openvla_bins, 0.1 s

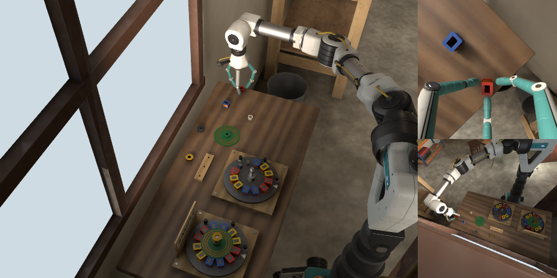R 134 -215 1947, 9 61 79, 19 -79 59, 39, tips 0 -26 199, 23 13 199, -23 13 200. Base. Camera 1386, 0 -64 -77

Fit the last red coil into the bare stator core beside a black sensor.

127 129 128 128 128 128 49 128 132 128 125 126 128 131 126 128 128 128 128
